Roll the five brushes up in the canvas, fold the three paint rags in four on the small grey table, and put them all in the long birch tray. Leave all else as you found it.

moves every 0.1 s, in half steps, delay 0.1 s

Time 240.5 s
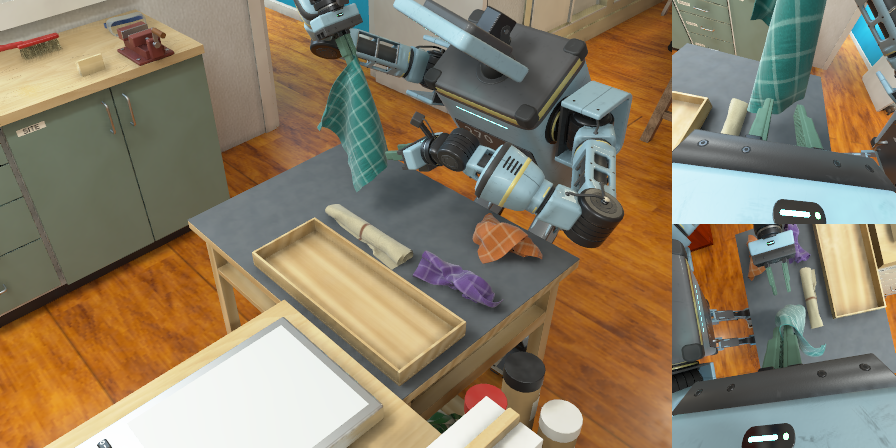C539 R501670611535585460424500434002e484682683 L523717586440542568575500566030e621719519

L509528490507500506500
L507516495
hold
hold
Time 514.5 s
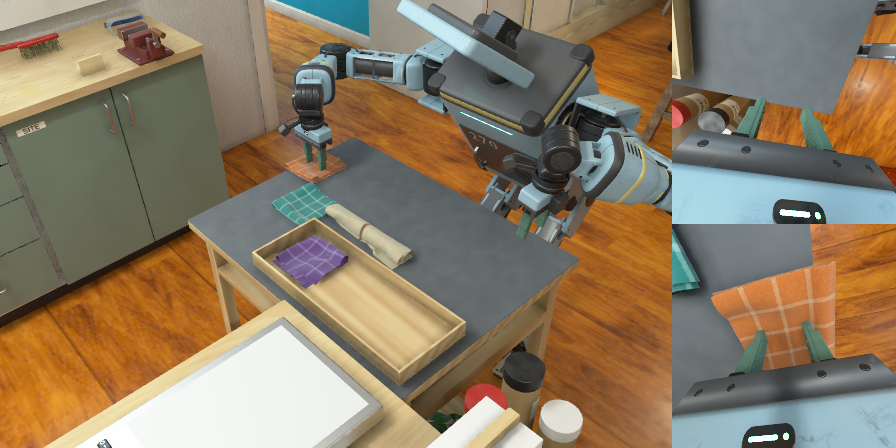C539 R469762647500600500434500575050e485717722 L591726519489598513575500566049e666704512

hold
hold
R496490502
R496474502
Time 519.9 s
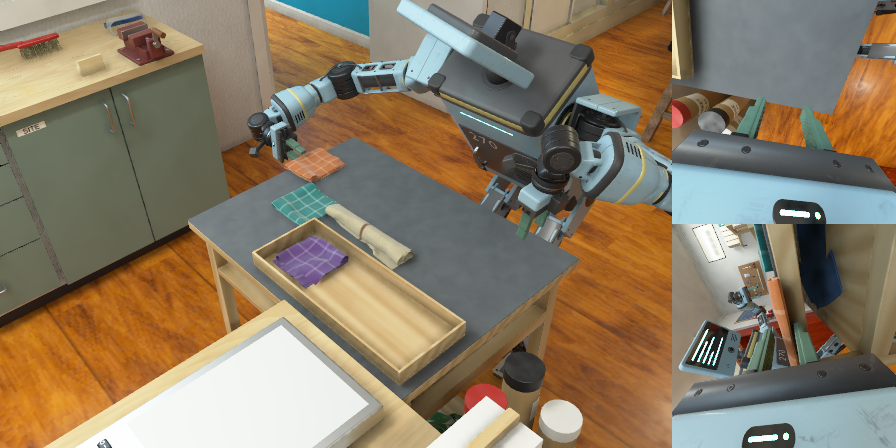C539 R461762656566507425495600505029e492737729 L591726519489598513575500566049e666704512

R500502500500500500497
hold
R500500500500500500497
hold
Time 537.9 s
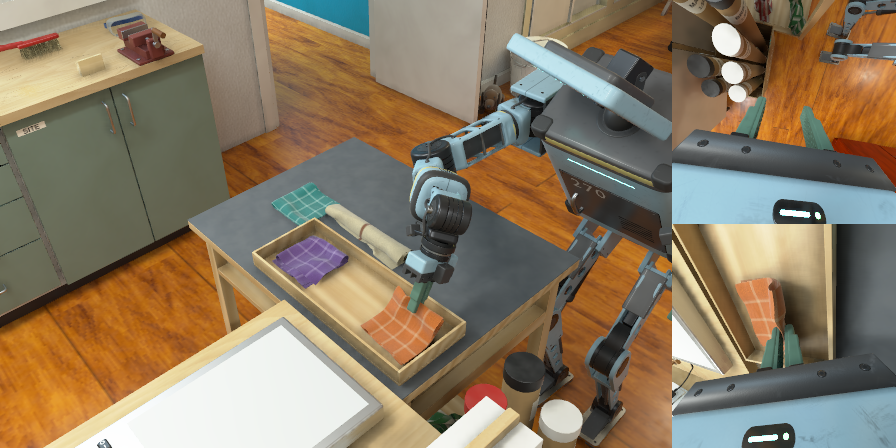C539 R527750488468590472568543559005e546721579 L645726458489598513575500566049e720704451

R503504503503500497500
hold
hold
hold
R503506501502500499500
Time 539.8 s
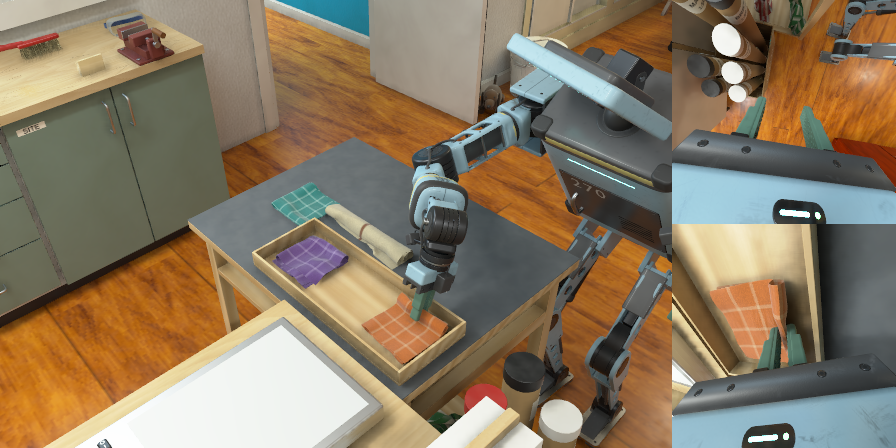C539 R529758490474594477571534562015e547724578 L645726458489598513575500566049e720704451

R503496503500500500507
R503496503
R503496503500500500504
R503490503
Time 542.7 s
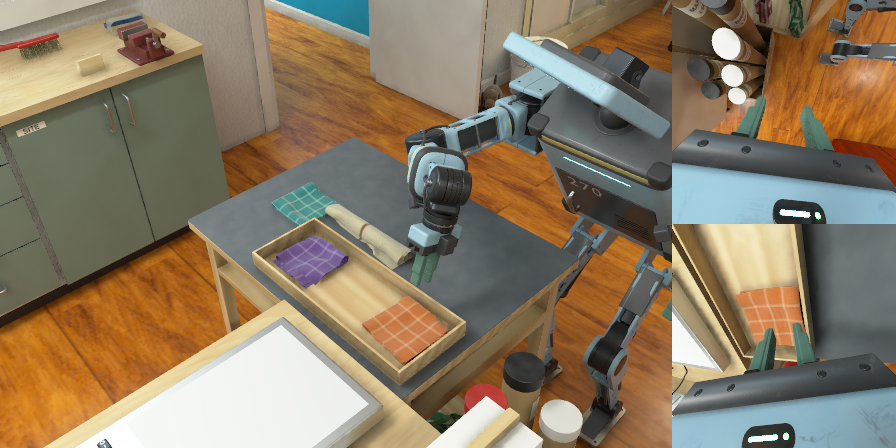C539 R530740499474594477571534562025e542715583 L642726460489598513575500566049e718704453

B500478500
B500475500
B500472500
B500469500
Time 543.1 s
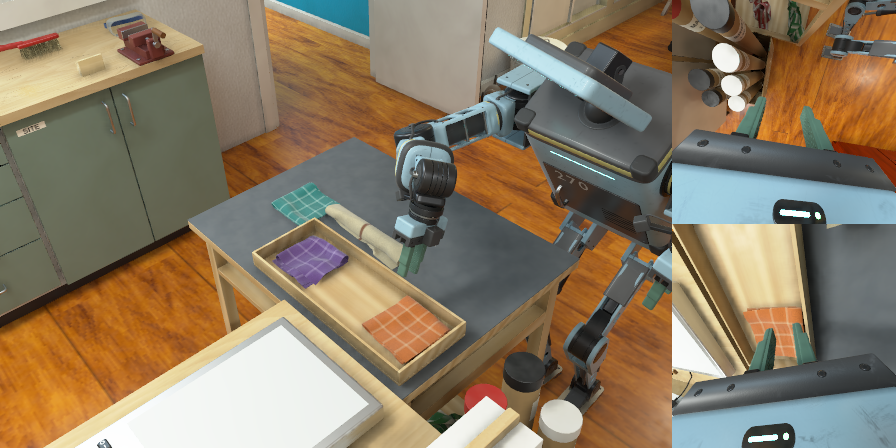C539 R523740508474594477571534562025e534715593 L635726469489598513575500566049e710704462

B500467500
B500466500
B500464500
B500463500
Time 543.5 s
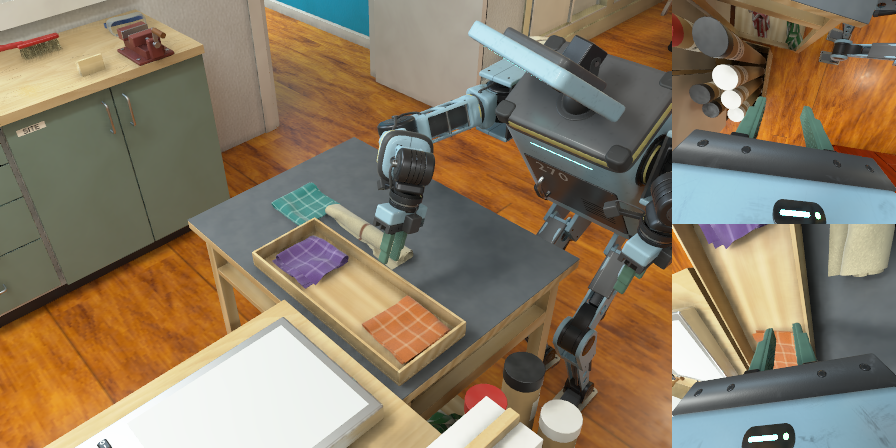C539 R514740517474594477571534562025e527715601 L626726479489598513575500566049e703704470

B500462500
B500462500
R502500499 B500461500
B500462499
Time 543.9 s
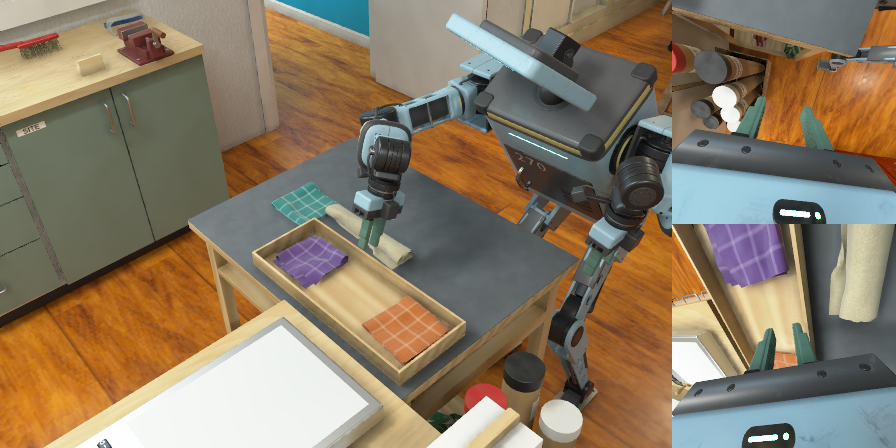C539 R503740530474594477571534562025e516715614 L615726491489598513575500566049e692704483

B500463499
B500464500
B500466500
B500467500
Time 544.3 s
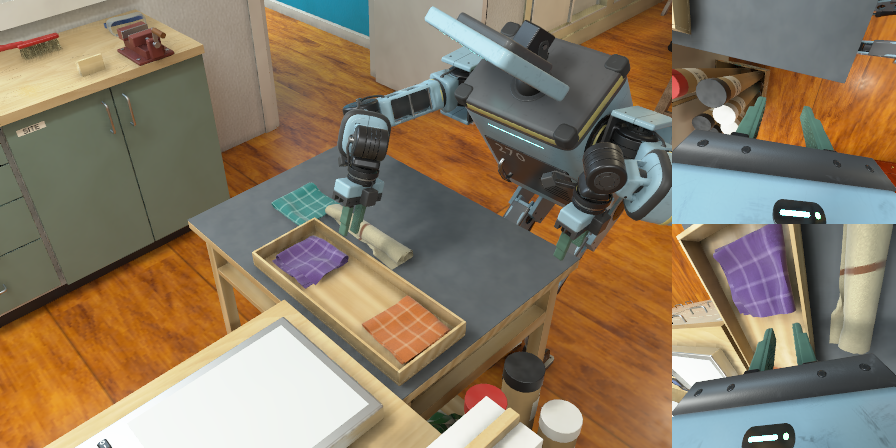C539 R493740542474594477571534562025e505715626 L604726504489598513575500566049e681704495

B500470500
B500472500
B500476500
B500479500
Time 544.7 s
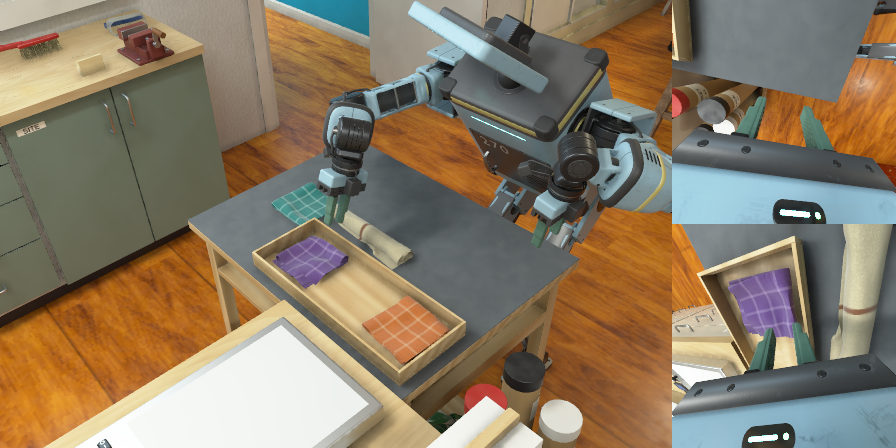C539 R483740553474594477571534562025e495715638 L595726514489599513575500566049e671704507

B500482500
B500486500
B500490500
B500493500
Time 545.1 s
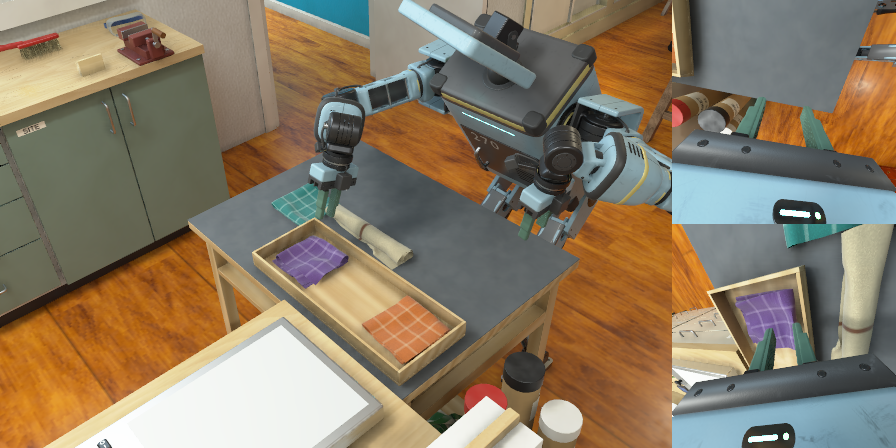C539 R479740558474594477571534562025e491715642 L591726519489599513575500566049e667704511

hold
hold
hold
hold
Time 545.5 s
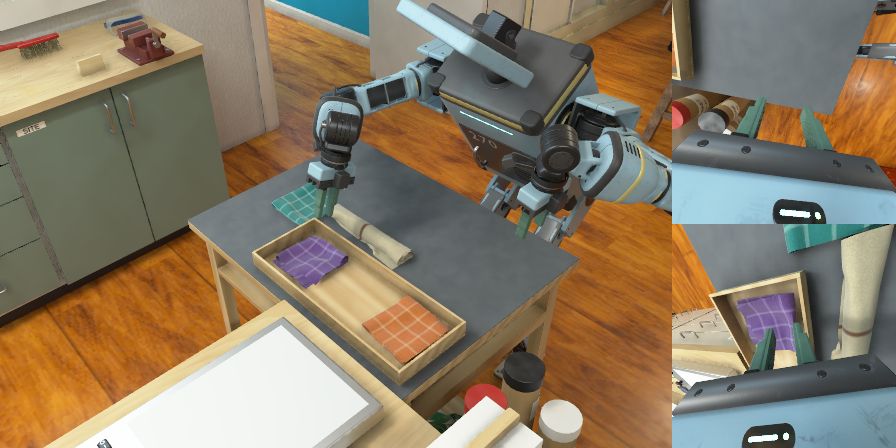C539 R479740558474594477571534562025e490715643 L590726520489598513575500566049e666704512

hold
hold
hold
R498500505502494499503
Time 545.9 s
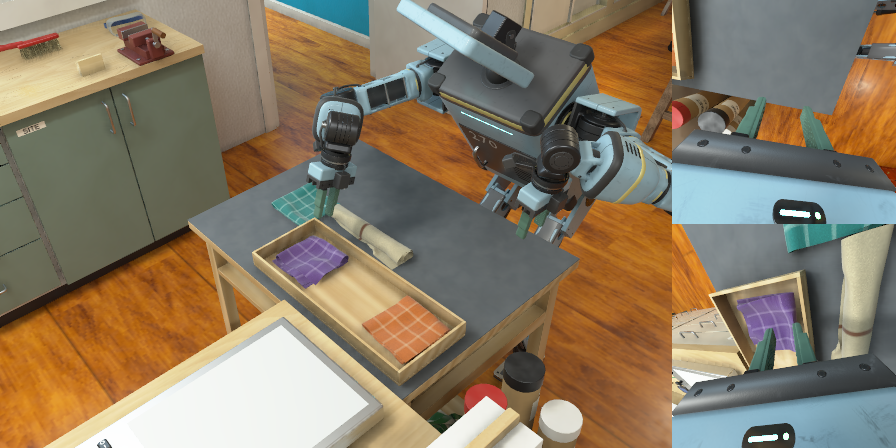C539 R479740558474594477571534562025e490715643 L590726520489598513575500566049e666704512

R497500512504488498505
R493500518504482498500
R493500523504478498500
R491500526506476498500
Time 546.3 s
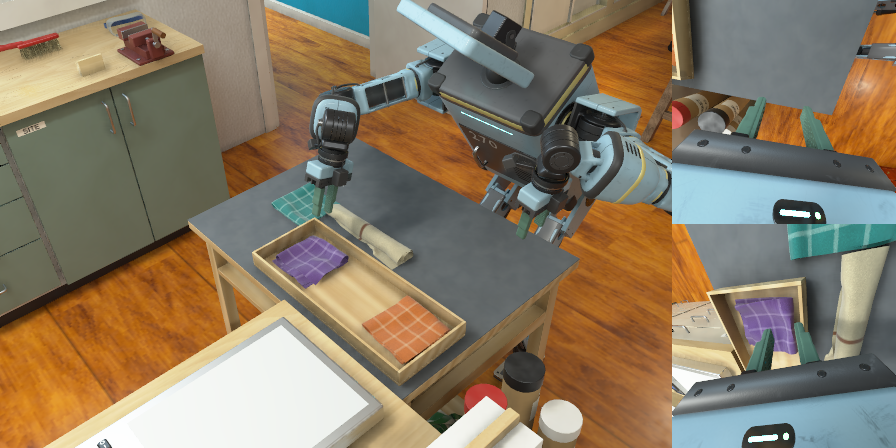C539 R477740561477595477564532569030e489716646 L590726520489598513575500566049e666704512

R492500527507474497503
R491500530507470495500
R489500531507468495500
R488502533507468497500
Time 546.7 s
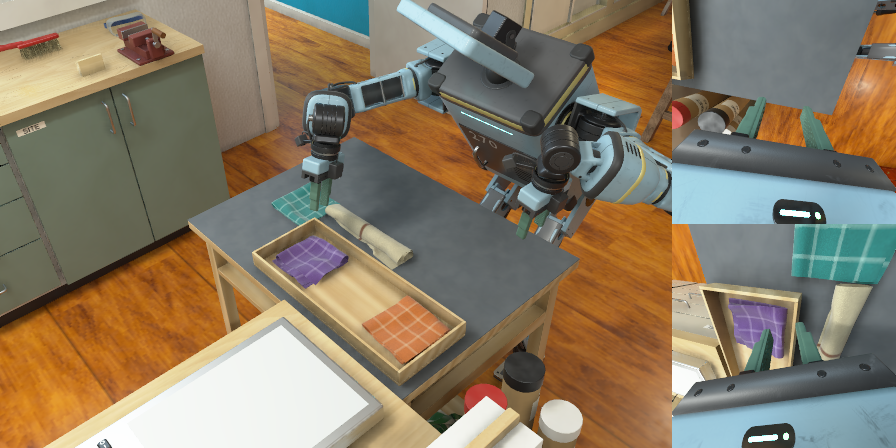C539 R476740567484596477549527583033e486716651 L590726519489598513575500566049e666704512

R489502535507466497504
R489500535509466496500
R487498536509466496500
R488498533507466497500
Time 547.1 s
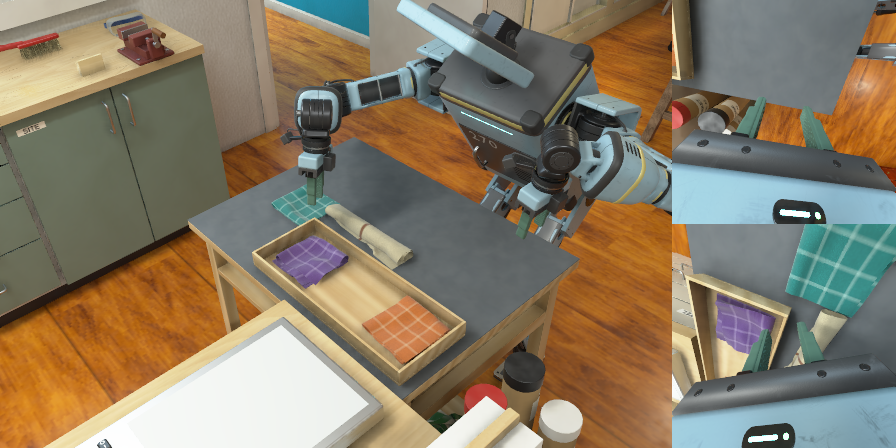C539 R473740575492598481527521594037e484717656 L590726520489598513575500566049e666704512

R488500533507466497503e493494523
R490502533507468497500e493490518
R491500530507470497500e494484516
R492504527507470497500e496490515
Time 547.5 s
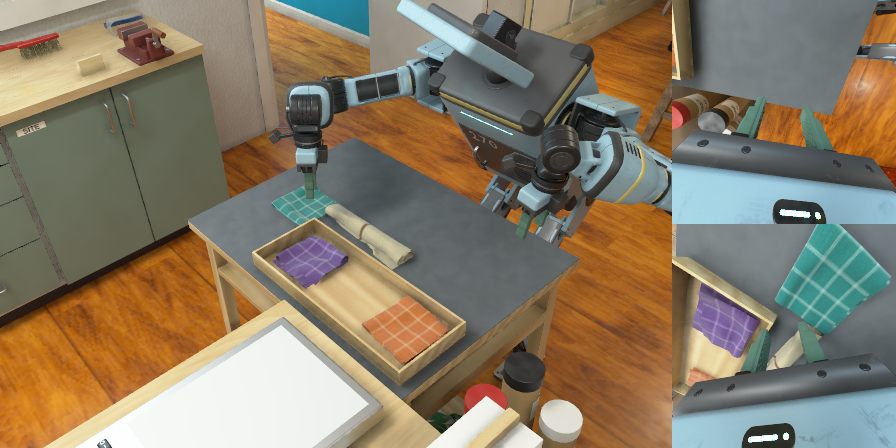C539 R471740582499599485503515599040e482716661 L590726520489598513575500566049e666704512

R491508526507468501503e496492515
R491512526507468501500e496494515
R491514526507466501500e496494515
R490516526508466503500e496492521
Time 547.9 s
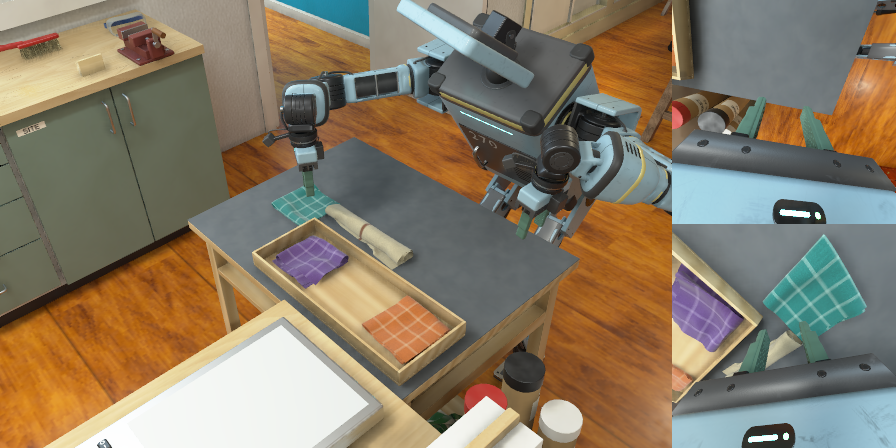C539 R468742588502600491476509597043e481714665 L590726520489598513575500566049e666704512

R491516526506466504504e495490519
R491518526505468502500e495494519
R493520525507470501500
R494522522507470501500
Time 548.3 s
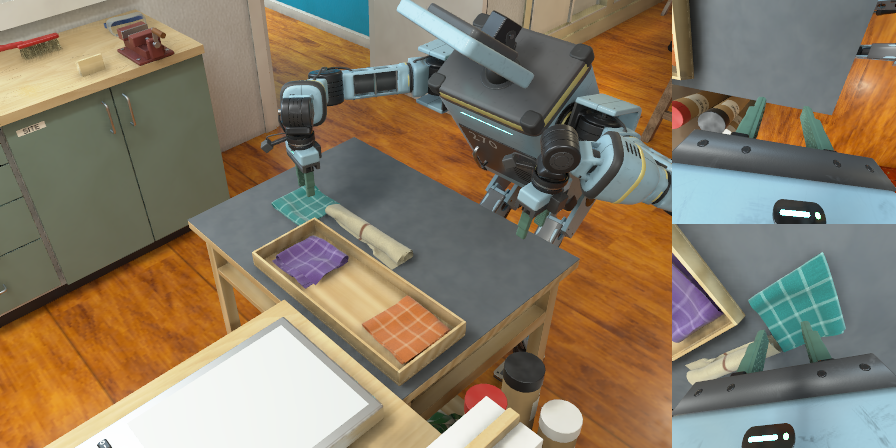C539 R467746593501600495455505589047e480712668 L590726520489598513575500566049e666704512

R494520520505474502503
R495522518505478502500
R495520513504482500500
R497522508502488499500
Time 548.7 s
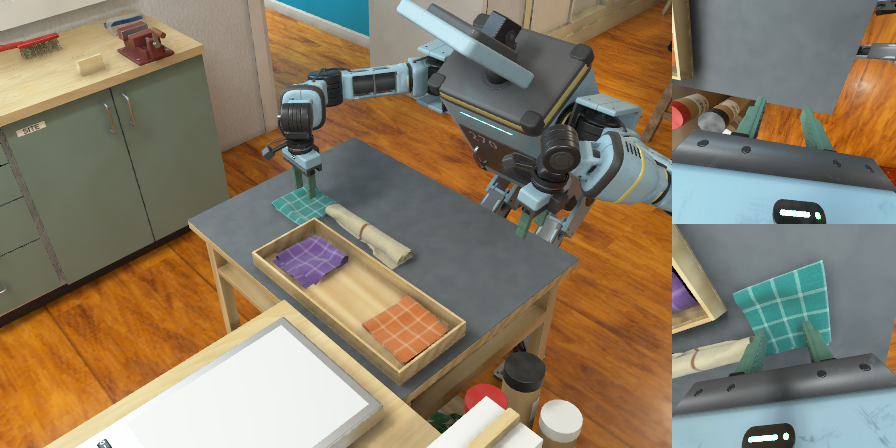C539 R465750597500600500439500579050e479714671 L590726520489598513575500566049e666704512

R500526504500494500500
R502530504
R501530502500498500500
R500528500500498500500
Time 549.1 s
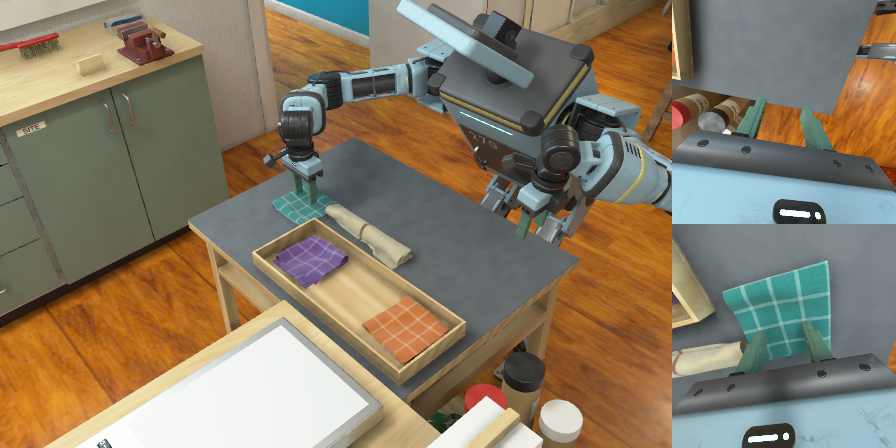C539 R465756598500600500436500576050e479717673 L590726520489598513575500566049e666704512

R501526502500498500500
R501522502
R500518500500498500500
R500510500
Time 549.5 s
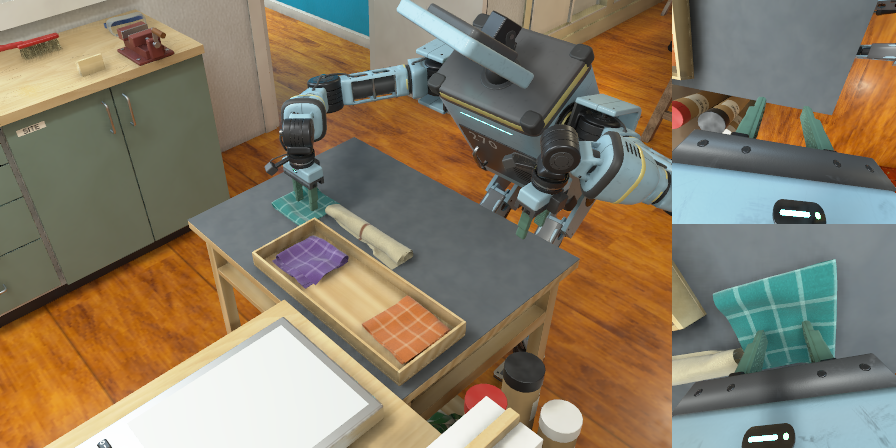C539 R465761598500600500434500576050e479720673 L590726520489598513575500566049e666704512

hold
hold
R496504506
R494504511
R493504518
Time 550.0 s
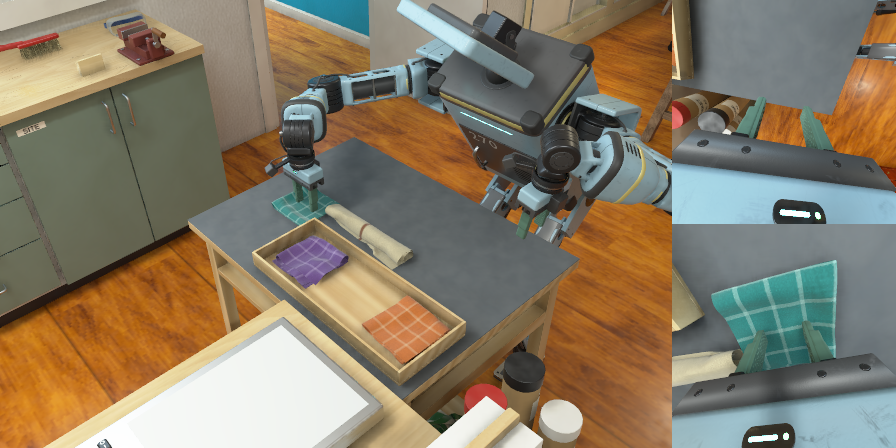C539 R465762599500600500434500575050e479720674 L591726520489598513575500566049e666704512

R491504524
R489504524
R490504526
R494504531
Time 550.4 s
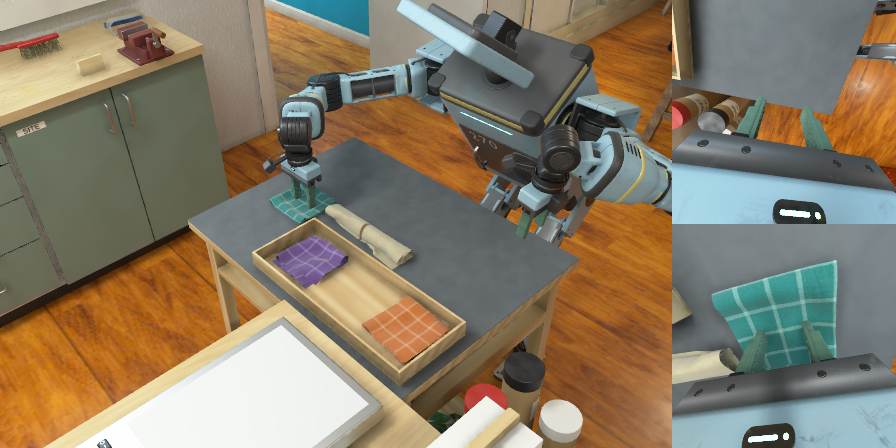C539 R463762603500600500434500575050e478721677 L591726520489598513575500566049e666704512

R498504536
R501504543e499496542
R502504549
R505504552
